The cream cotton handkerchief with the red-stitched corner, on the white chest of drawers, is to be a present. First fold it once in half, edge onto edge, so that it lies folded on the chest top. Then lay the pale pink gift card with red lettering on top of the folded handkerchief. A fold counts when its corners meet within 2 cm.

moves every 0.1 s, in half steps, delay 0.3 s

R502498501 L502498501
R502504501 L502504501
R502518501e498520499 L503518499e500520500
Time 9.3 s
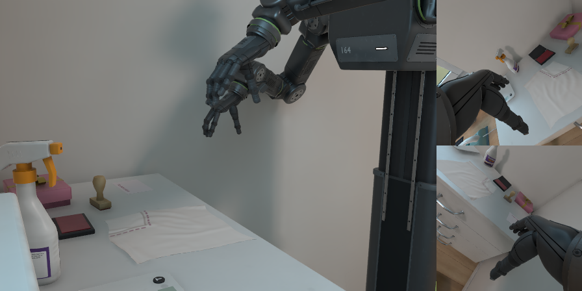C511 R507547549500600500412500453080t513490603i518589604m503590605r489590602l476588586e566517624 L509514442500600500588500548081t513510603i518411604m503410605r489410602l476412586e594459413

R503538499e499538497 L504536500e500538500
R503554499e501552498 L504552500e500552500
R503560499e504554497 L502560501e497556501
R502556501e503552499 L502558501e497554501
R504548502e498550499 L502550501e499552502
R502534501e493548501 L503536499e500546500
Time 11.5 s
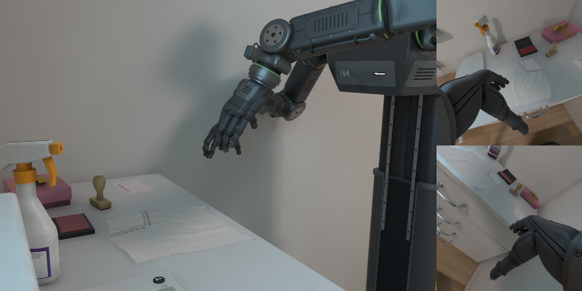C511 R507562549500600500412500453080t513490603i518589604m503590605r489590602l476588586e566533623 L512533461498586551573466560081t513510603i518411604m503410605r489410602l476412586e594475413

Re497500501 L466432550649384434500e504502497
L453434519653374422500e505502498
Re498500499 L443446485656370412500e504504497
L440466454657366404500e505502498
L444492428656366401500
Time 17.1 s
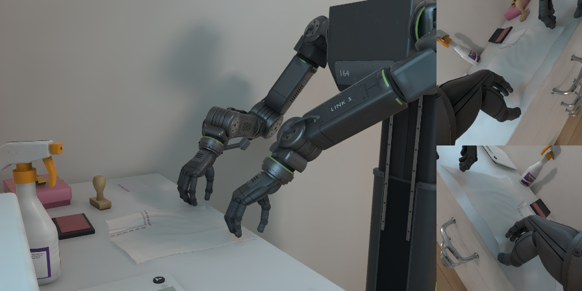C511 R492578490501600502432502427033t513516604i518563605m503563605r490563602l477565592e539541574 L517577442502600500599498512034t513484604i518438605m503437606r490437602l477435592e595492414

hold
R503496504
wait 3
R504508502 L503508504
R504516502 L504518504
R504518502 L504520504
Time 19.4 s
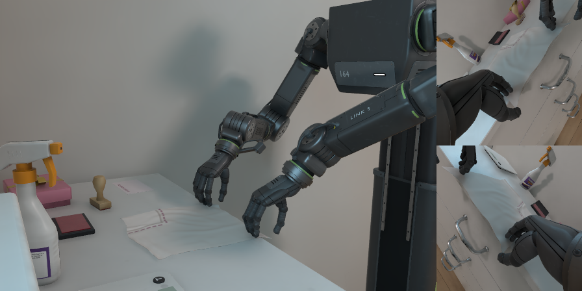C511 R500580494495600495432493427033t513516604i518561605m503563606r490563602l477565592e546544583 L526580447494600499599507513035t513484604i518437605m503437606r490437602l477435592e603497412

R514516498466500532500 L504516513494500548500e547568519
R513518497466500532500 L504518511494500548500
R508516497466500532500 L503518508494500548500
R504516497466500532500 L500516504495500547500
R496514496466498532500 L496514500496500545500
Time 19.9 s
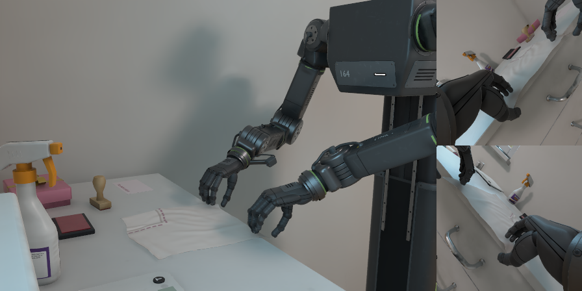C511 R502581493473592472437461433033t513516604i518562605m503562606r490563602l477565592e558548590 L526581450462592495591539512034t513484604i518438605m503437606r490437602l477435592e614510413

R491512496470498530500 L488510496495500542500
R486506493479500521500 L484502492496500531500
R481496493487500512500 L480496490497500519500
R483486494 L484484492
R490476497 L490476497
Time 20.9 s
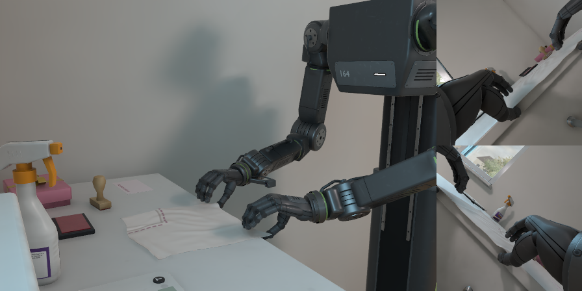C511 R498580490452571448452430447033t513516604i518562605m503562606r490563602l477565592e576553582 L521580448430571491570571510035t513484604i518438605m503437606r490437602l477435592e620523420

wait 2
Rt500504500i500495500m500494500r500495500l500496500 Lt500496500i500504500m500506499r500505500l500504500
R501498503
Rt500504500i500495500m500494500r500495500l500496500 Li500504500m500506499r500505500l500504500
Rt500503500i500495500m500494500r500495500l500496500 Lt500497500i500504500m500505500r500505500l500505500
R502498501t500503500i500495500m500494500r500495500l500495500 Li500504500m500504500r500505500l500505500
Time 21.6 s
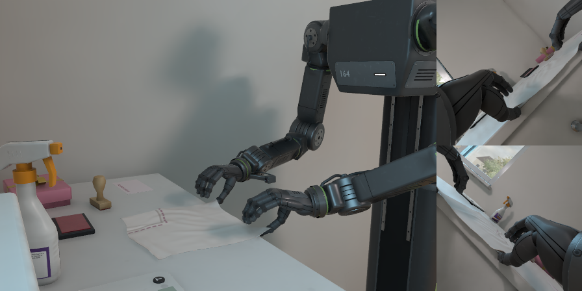C511 R498577489452571448452430447031t513517604i518561605m503561606r490562602l477564592e574553584 L521577448430571491570570510033t513484604i518438605m503438606r490438602l477436592e620522419

Rt500503500i500495500m500494500r500494500l500495500 Lt500497500i500504500m500504500r500505500l500505500
Rt500504500i500495500m500494499r500494500l500495500 Lt500497500i500504500m500505500r500505500l500506500
Rt500504500i500495500m500494499r500494500l500494500 Lt500497500i500504500r500505500l500506500
Rt500504500i500495500m500495500r500494500l500494500 Lt500497500i500504500m500504500r500505500l501506500
Rt500504500i500495500m500496500r500494500l500494500 Lt500496500i500505500m500505500r500506500l501506500
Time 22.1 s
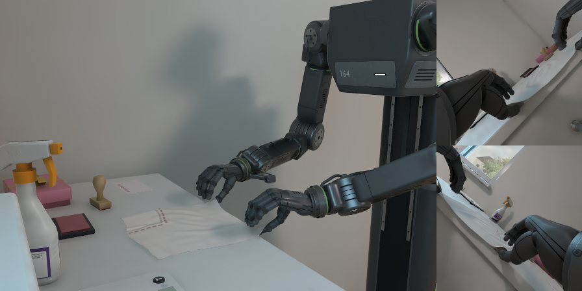C511 R498577489452571448452430447017t513522604i518553605m503551606r490554602l477557592e574553584 L521578448430571491570570510021t513479604i518445605m503447605r490447602l476443592e620522419

Rt500504500i500494500m500495500r500494500l500494500 Li500505500m500505500r500506500l500506500
Rt500504500i500494500m500495500r500494500l501494500 Lt499496500i500505500m500505500r500506500l500506500
Rt500504500i500494499m500495500r500494500l501494500 Lt499496500i500505500m500505500r500506500l500506500
Rt500505500i499494498l501494499 Lt500496500i500505500m500505500r500505500l500506500
Rt500505500 Lt500496500i500505499m500505500
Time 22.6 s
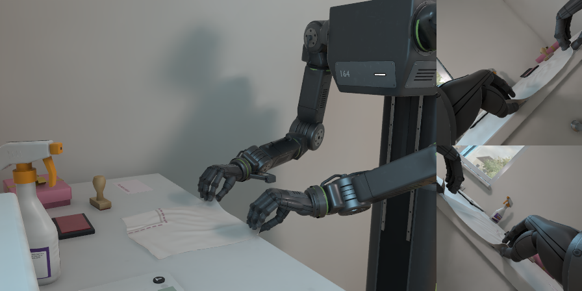C511 R498577489452571448452430447003t513528604i518545606m503543605r489544603l476548592e574553584 L521578448430571491570570510009t513474604i518452605m503454605r489455603l477453592e620522419

Rt500506500 Lt500496501i500506499m500504500
Rt500507500i500497499l500499500 Lt500496501
Ri500498499 Lt500494500
Rt501511497i499494498m500496499 Lt500491499
Rt501517493i499491496m501495497 Lt500491498i500502499
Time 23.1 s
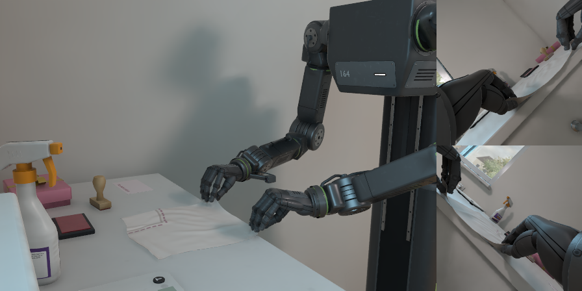C511 R498577489452571448452430447000t513531605i518541605m503539606r489539603l477540591e574553584 L521578448430571491570570510000t512469605i518458605m503461606r489462603l476460592e620522419

Rt502520492i498489496m501494497 Lt501489496i499504498m500503498
Lt501484494i499508497m501505497
Lt502481492i498510496m501506496
Lm501506497
hold
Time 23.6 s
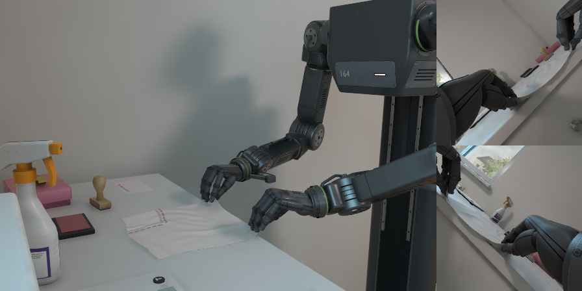C511 R498577489452571448452430447000t512533606i518541605m504539606r489539603l477540592e574553584 L521578448430571491570570510000t513467606i518457606m503460606r489462603l476461592e620522419

L500496500
hold
R501496503
L501498503
hold
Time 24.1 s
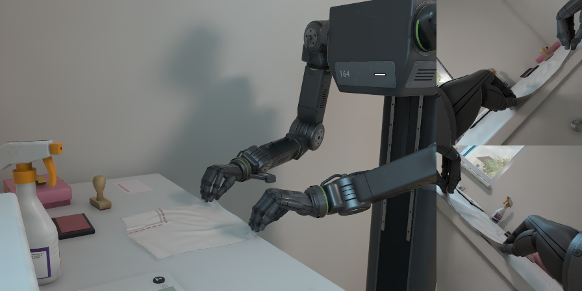C511 R498577489452571448452430447000t511532606i514541605m503539606r489539603l477540592e574553584 L521577448430571491570570510000t512466605i517457606m504460606r489462603l476461592e620522419

R502498501 L501498503
L502496501
hold
R502496501
R505496503 L504498504
R510498507 L510498507
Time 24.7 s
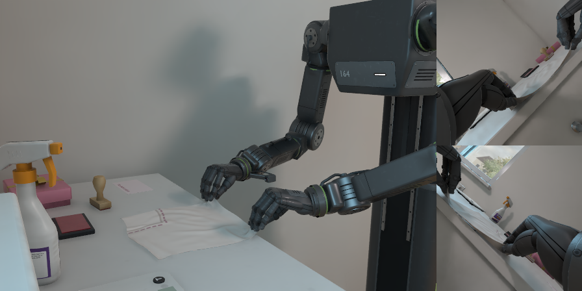C511 R498577490452571448452430447000t511532606i514541605m503539606r489539603l477540592e574553584 L521577448430571491570570509000t512465605i517457606m504460606r489462603l476461592e620522419

R521498512 L522498513
R535498520 L536498518
R548498524 L547498526
R555500528 L555500529
R554500527 L553500529e524498496
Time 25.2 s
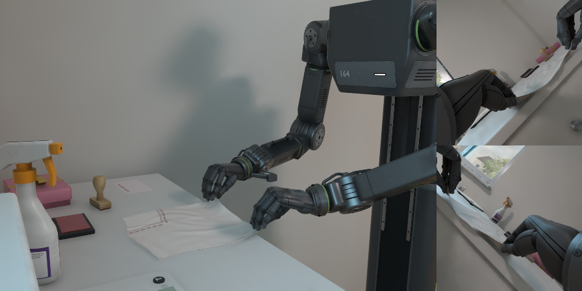C511 R499577490452571448452430447000t511532606i514541605m503539606r489539603l477540592e576553585 L522577449430571491570570510000t512465605i517457606m504460606r489462603l476461592e621521418

R542500523 L542500523
R524496514501500498500 L524494514499500497500
R506490505504500496500 L508490506501500494500
R493478496510500489500 L493478496501500485500
R480466490517500484500e410492529 L479466492503500477500
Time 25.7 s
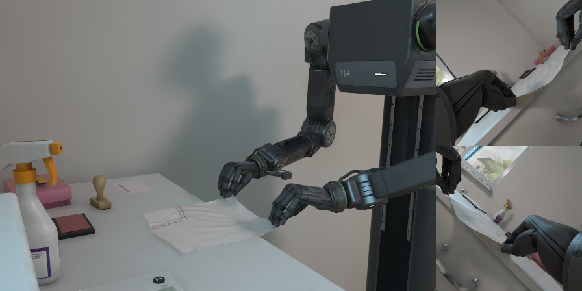C511 R510577495452571448452430447000t511532606i514541605m503539606r489539603l477540592e586552589 L532577454430571491570571510000t512465605i517457606m504460606r489462603l476461592e627522418

R477460488521500479500e389486525 L474460489504500470500
R476462490523500480500e394484516 L476460490504502470500
R483470494517500484500e421486505 L483468494503502477500
hold
hold
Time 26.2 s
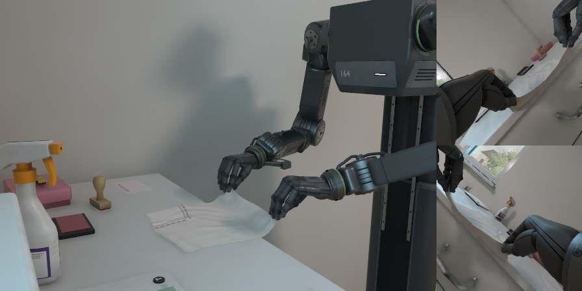C511 R508572495458579455447438442000t511532606i514541605m503539606r489538603l477540592e575551594 L531572453439579492578561511000t512465605i517457606m504460606r489462603l476461592e626517415

hold
hold
hold
hold
hold
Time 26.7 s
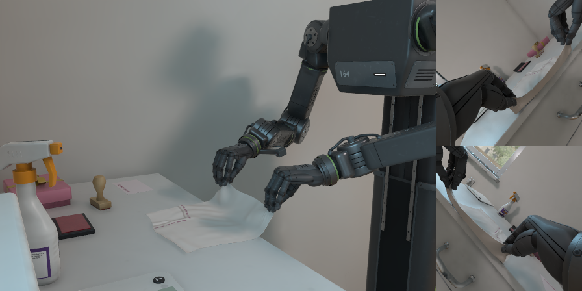C511 R506569494464585461443447438000t511532606i514541605m503539606r489538603l477540592e565549595 L529569452448585493584553511000t512465605i517456606m504460606r489462603l476461592e624512412

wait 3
R487488494508500493500 L487488496501500489500
R471478486515500487500 L470476488504500479500
R453466477523500480500 L454464479504500469500
R444464474528500476500 L444462474504500464500
R439464470529500472500 L438464471504500460500
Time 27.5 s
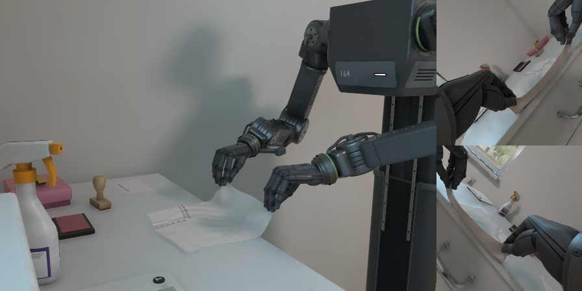C511 R505568493466586463441449437000t511532606i514541605m503539606r489538603l477540592e564549594 L528568452450586493586550511000t512465605i517457606m504460606r489462603l476461592e623512412

R437472469530500470500 L436472471505500458500e415422500
R434484467530500470500 L433484469505500458500e407426512
R428498464532500471500 L428498466505498458500e401430524
R423512462529500472500 L422512463505498458500
R419522460529500474500 L419522462506498461500
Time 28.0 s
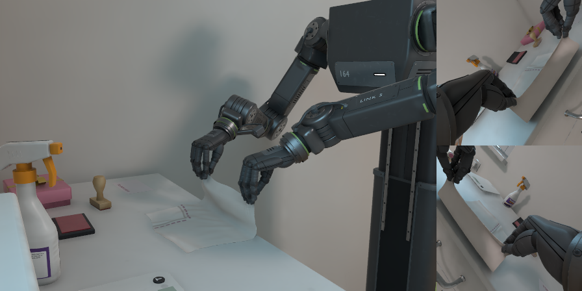C511 R493562487483597482434475429000t511532606i515541605m503539606r489538603l477540592e544543583 L516562446476597497596524512000t512465605i517456606m504460606r489462603l476461592e610499410

R419534462524500479500 L419532460505500467500
R422542463521500481500 L422542463504500473500
R436550468516500486500 L434548467502500479500
R448554474512502490500 L447554476501500485500
R463550484509502496500 L466550483501498489500
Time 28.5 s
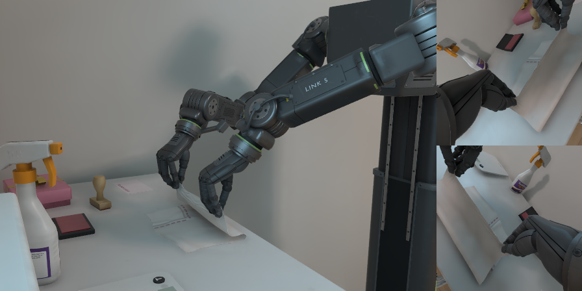C511 R477567479503600503433505426000t511532606i515541605m503539606r489538603l477540592e529532562 L500567437505600501599495513000t512465605i517456606m504460606r489462603l476461592e588488418

R476540490505500498500 L480544490501498494500
R488526496503500499500 L493528496
hold
L504502502498500499500
hold
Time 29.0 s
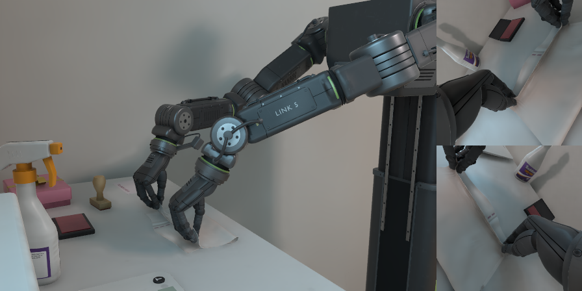C511 R467577474511599512433516427000t511532606i515541605m503539606r489538603l477540592e525522545 L490577432515599503598485513000t512465605i517456606m504460606r489462603l476461592e575498433

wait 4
R503496504 L505498503
hold
L505498503
hold
hold
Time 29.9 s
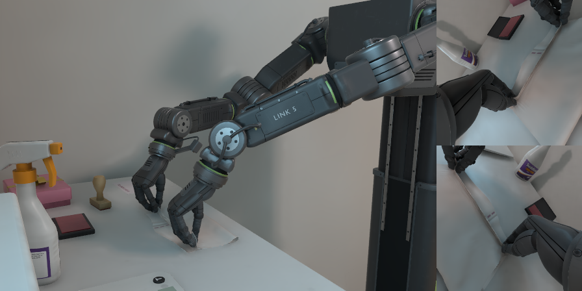C511 R467578474511599512433516427000t511532606i515541605m503539606r489538603l477540592e525520543 L489578432516599502598484513000t512465605i517456606m504460606r489462603l476461592e574500436

R504500502 Ll500499500
Rt502512495i502495498m500501498r499505500l498505501 L504500500t501491496i501504498m500500498r499495500l499496500
R504502502t502497498i502508501m500510499r499513501l498516502 L504502500t501506499i501492500m499486501r499486501l498487501
Rt501487499i502517501m500521501r499519500l499520501 Lt500516499i501485500m500481499r500480500l500480500
R501500503t501485499i502520501m500517500r500514500 L503500504t500518500i500484499m500482499r500486500l501481500
Ri501516499m500512499r501507499l501507499 Lr501493499l502489499
R500498500t500495500i501508499r501506499l502505499 L499498502t500505501i500496500m500496500r501495499l501495499
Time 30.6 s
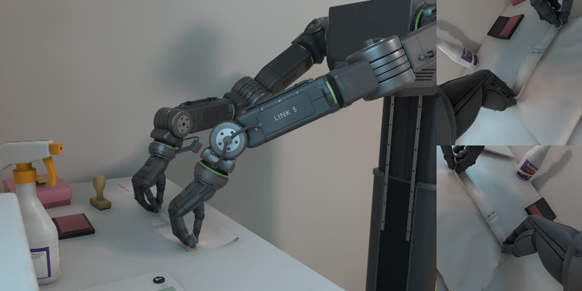C511 R467579474511599512433516427000t511532605i516541605m503542605r489543603l475545593e525520543 L490579432516599502598484513000t513465604i518454606m503457606r489457603l475456592e574500435

R497498496m500502500 L497498501t500501500
R494496495l501502499 L494496499r500497500
R492494494 L489492499
R491486491 L487486496
R488476492499500502500 L487474496
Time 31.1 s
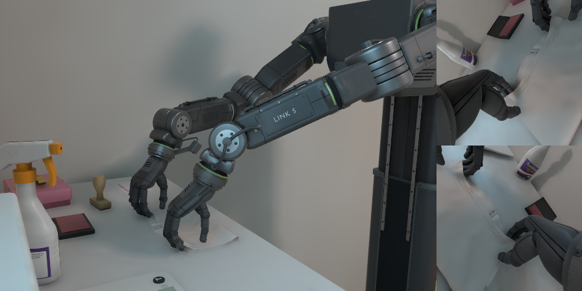C511 R466579474511599512433516427030t512517604i518561605m503561605r489560602l477562592e525520542 L489579432516599502598484513030t513482605i518439605m503439605r490440602l477437592e573500437

R491462500494502508500i500499500 L494452495499498506500
R492450512488506514500 L508428488496494512500e520444443
R493448532481508524500 L533412474496490518500e551420407
R492452552477510529500 L560408461495486524500
R489466571472512533500 L583418450496484527500
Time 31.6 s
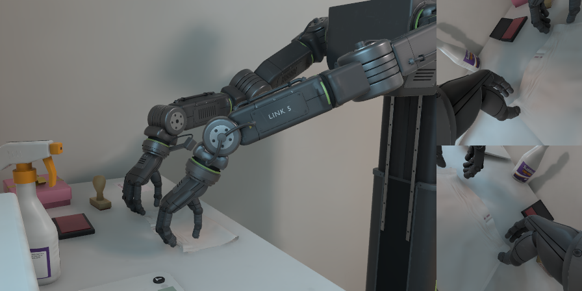C511 R463576472510599511433514427030t512518604i518561605m503561605r489561602l477563591e524516539 L486575431515599502598485513030t513482604i518440606m503439605r489439602l477437592e572500439

R486478582471512535500 L596428447496484527500
R481488591471512535500 L592442450497486523500
R480494595471512535500 L580454457497488519500
R474496597470512534500 L560466465499490515500
R469498598470512534500 L541474476499494511500
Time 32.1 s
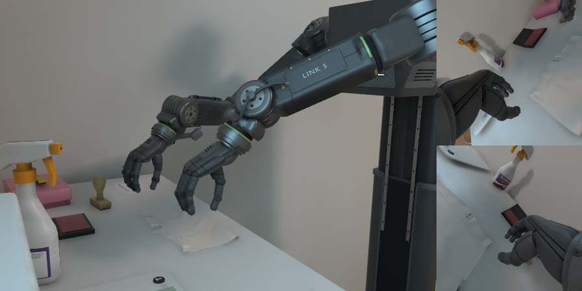C511 R460567482489599494427488433030t512518604i518560605m503561605r489561602l477563591e526529561 L497558422498600498597502523030t513482604i518440606m503439605r489439602l477437592e589483417

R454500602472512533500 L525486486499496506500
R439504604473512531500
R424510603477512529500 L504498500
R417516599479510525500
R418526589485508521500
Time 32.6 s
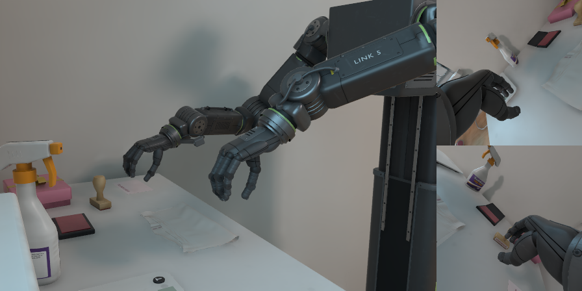C511 R452566501464590475429456445030t512518604i518560605m503561605r489561602l477563591e535537581 L509550414487599496595514530030t513482604i518440606m503439605r489439602l477437592e605481408

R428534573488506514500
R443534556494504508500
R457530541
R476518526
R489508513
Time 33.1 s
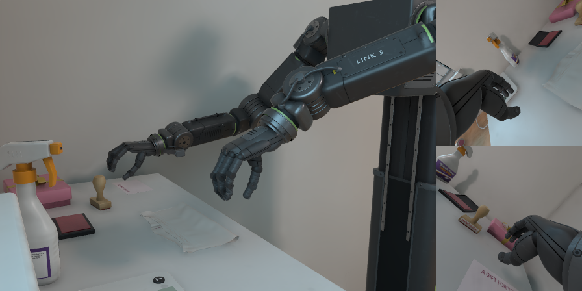C511 R435570520448578466435437457030t512518604i518560605m503561605r489561602l477563591e533535587 L509550414487599496594514530030t513482604i518440606m503439605r489439602l477437592e606481408

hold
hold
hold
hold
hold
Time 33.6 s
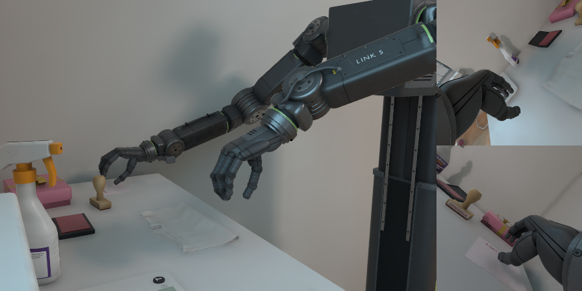C511 R428575526446577465435436459030t512518604i518560605m503561605r489561602l477563591e528531586 L509550414487599496594514530030t513482604i518440606m503439605r489439602l477437592e606481408

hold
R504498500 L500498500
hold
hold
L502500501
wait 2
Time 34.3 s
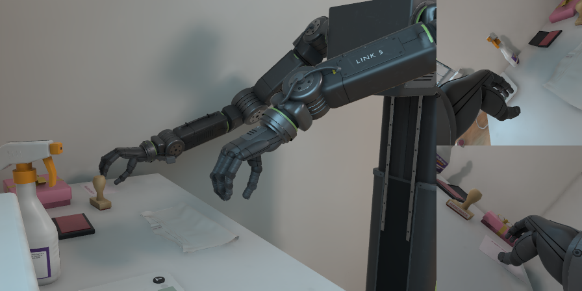C511 R429575526446577465435436459030t512518604i518560605m503561605r489561602l477563591e528531586 L509550414487599496594514530030t513482604i518440606m503439605r489439602l477437592e605481408

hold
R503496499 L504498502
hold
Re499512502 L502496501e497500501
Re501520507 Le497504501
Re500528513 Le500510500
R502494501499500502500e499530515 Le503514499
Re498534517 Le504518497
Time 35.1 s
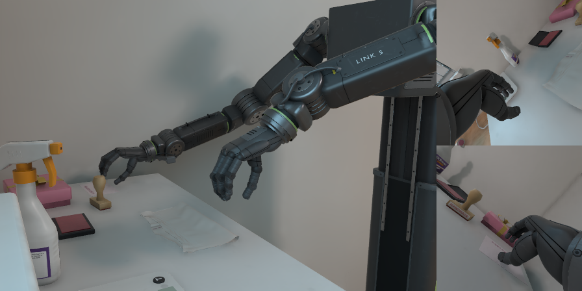C511 R429574525446577465435436459030t512518604i518560605m503561605r489561602l477563591e528531586 L509550414487599496594514530030t513482604i518440606m503439605r489439602l477437592e605481408

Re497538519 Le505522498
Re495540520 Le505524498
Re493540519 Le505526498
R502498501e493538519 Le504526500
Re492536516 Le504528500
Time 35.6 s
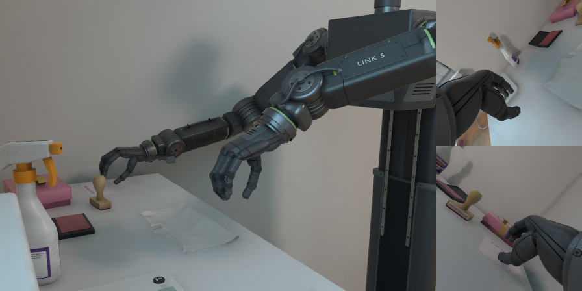C511 R429574525446577465435436459030t512518604i518560605m503561605r489561602l477563591e529538590 L509550414487599496594514530030t513482604i518440606m503439605r489439602l477437592e607484408

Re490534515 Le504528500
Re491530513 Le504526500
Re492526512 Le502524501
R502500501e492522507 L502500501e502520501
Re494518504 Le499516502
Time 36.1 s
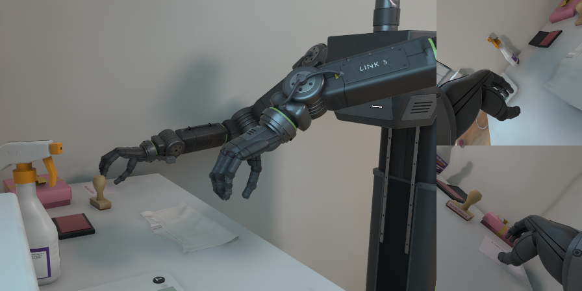C511 R429574525446577465435436459030t512518604i518560605m503561605r489561602l477563591e528547594 L509550414487599496594514530030t513482604i518440606m503439605r489439602l477437592e608490407

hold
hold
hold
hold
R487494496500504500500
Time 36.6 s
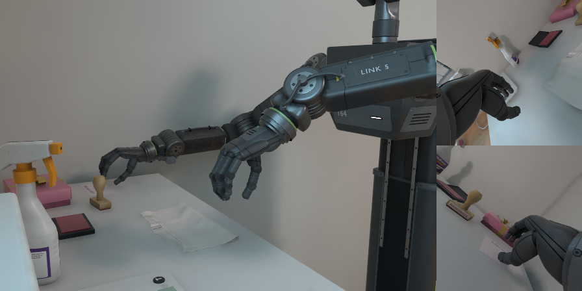C511 R429574525446576465436436459030t512518604i518560605m503561605r489561602l477563591e526552596 L509550414487599496594514530030t513482604i518440606m503439605r489439602l477437592e609494408

R468488493500508500500
R444486488500512500500
R428488484500516500500
R419496484500518500500
R419502482500518500500
R434510485
